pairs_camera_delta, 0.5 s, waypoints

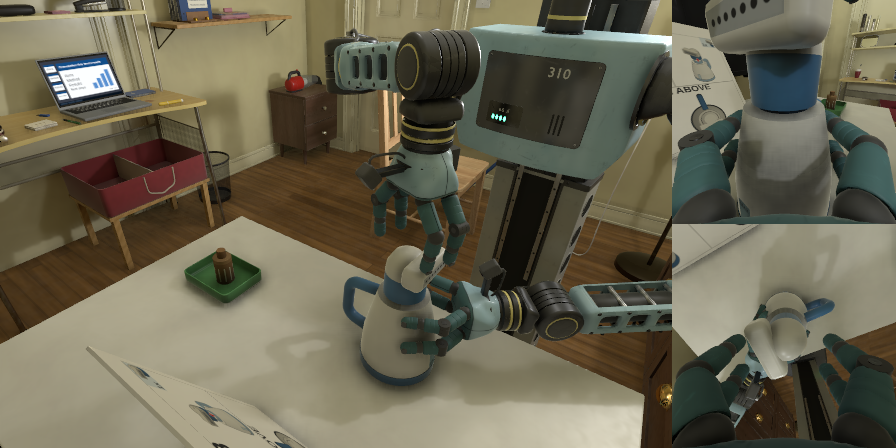R 103 22 529, 0 85 52, -51 -45 73, 80, tips 19 -48 131, 19 49 131, -19 49 131, -19 -49 131. L 104 130 597, -100 0 0, 0 -52 86, 69, tips 19 42 131, 19 -43 131, -19 -56 131, -19 56 131. Base. Camera 522, 1 -85 -52

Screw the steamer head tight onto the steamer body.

R: position x=+0 y=+37 z=+22 rotation rx=+0.2 ry=-14.4 rz=-8.8 grip=-10 thumb thumb_x=+0 thumb_y=+3 thumb_z=+1 index index_x=+0 index_y=-8 index_z=+0 middle middle_x=+0 middle_y=-9 middle_z=+0 ring ring_x=+0 ring_y=+9 ring_z=+0 | L: position x=+0 y=+0 z=+0 rotation rx=+0.1 ry=+0.0 rz=+0.0 grip=-15 thumb thumb_x=+1 thumb_y=-27 thumb_z=-4 index index_x=-1 index_y=+41 index_z=-9 middle middle_x=-1 middle_y=+39 middle_z=-1 ring ring_x=-1 ring_y=-36 ring_z=-1 | base forward=+0 left=+0 turn_left=+0.0
